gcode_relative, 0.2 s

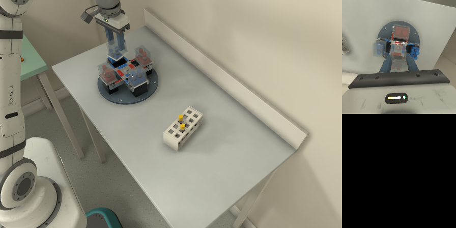R 495 345 197, 0 0 -100, -34 94 -1, 39. Base. Camera 230 -432 818, 33 52 -79, 85 -53 1

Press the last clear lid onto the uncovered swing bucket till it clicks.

G91 G1 X7.9 Y45.4 Z-3.6 A0.1 B0.0 C-8.2 S30.1
